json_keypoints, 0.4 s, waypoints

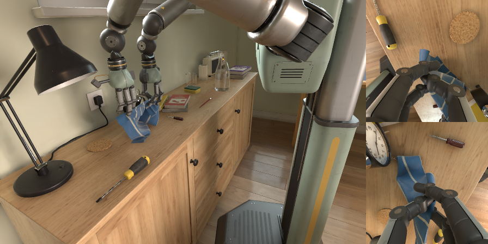R 554 -28 356, 1 0 -100, -100 -6 -1, 0, tips 0 3 141, 23 -13 140, 0 16 150, -23 -11 141. L 583 157 389, -1 0 -100, 81 -59 -1, 0, tips 0 -3 140, 23 13 140, 0 -16 149, -23 9 141. Base. Camera 192 799 667, 24 -87 -43, -97 -24 -6
{"right": {"points": [552.9, -27.9, 476.3, 563.7, -27.0, 356.3, 543.7, -28.2, 356.2], "thumb": [0.0, 3.2, 140.9], "index": [23.0, -12.7, 140.1], "middle": [0.0, 16.4, 149.8], "ring": [-23.0, -10.9, 141.0]}, "left": {"points": [583.9, 156.9, 508.6, 590.9, 151.3, 388.5, 574.7, 163.1, 388.7], "thumb": [0.0, -2.9, 140.0], "index": [23.0, 12.5, 140.1], "middle": [0.0, -15.6, 149.4], "ring": [-23.0, 8.6, 140.5]}, "base": [0.0, 0.0, 0.000]}

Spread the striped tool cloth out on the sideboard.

{"right": {"points": [523.3, -25.4, 444.3, 534.2, -24.1, 324.4, 514.1, -25.3, 324.2], "thumb": [0.0, 19.2, 129.9], "index": [23.0, -12.6, 139.5], "middle": [0.0, -8.5, 139.9], "ring": [-23.0, -12.6, 139.7]}, "left": {"points": [548.6, 166.0, 474.6, 555.7, 160.9, 354.5, 539.1, 172.8, 354.7], "thumb": [0.0, -16.9, 130.1], "index": [23.0, 13.4, 139.6], "middle": [0.0, 8.1, 139.9], "ring": [-23.0, 8.4, 140.1]}, "base": [-0.2, -0.2, 0.000]}
